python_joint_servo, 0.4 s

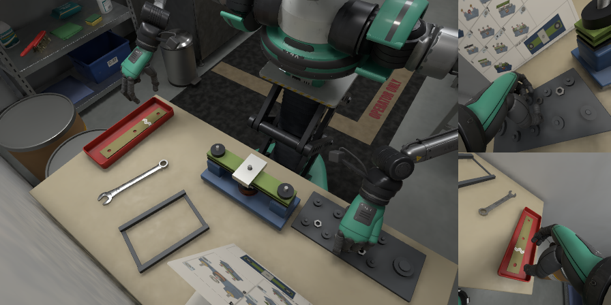R joints 115 102 -105 140 -119 70 -127, 402 -339 953, -1 1 -100, 98 -20 -1, 54, tips 15 12 125, 24 81 125, 7 81 125, -10 40 66, -22 39 60. L joints 88 94 -97 133 47 -54 59, 426 330 863, -1 1 -100, -100 -10 1, 16, tips 17 -25 106, 18 -68 108, 6 -43 74, -10 -40 66, -21 -40 60. Torso joints 227. Base. Camera 772 282 1542, -46 -38 -80, -60 80 -3
right.servo_j([2.013, 1.787, -1.825, 2.439, -2.075, 1.224, -2.211])
right.gripper.move(0.054)
right.move_thumb(0.015, 0.012, 0.125)
right.move_index(0.024, 0.081, 0.125)
right.move_middle(0.007, 0.081, 0.125)
right.move_ring(-0.010, 0.040, 0.066)
right.move_little(-0.022, 0.039, 0.060)
left.servo_j([1.536, 1.645, -1.691, 2.315, 0.817, -0.943, 1.028])
left.gripper.move(0.016)
left.move_thumb(0.017, -0.025, 0.106)
left.move_index(0.018, -0.068, 0.108)
left.move_middle(0.006, -0.043, 0.074)
left.move_ring(-0.010, -0.040, 0.066)
left.move_little(-0.021, -0.040, 0.060)
torso.move(0.227)
base.move(0.000, 0.000, 0.000)

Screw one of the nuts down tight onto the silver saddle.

right.move_thumb(0.015, 0.013, 0.125)
right.move_index(0.023, 0.081, 0.125)
right.move_ring(-0.010, 0.040, 0.065)
right.move_little(-0.021, 0.039, 0.059)
left.servo_j([1.500, 1.627, -1.717, 2.296, 0.757, -0.903, 1.063])
left.move_index(0.018, -0.069, 0.108)
left.move_ring(-0.010, -0.041, 0.067)
